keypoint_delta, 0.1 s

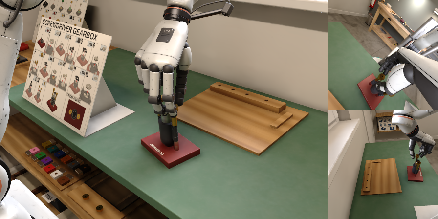R -12 415 771, -1 100 -1, -49 -2 -87, 33, tips 21 39 177, 34 94 178, 9 93 178, -14 57 92, -31 57 82. Base. Camera 566, -4 49 87, 100 8 0

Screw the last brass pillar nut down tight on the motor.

R500498500t500500500i500500500m500500500r500500502l501500502
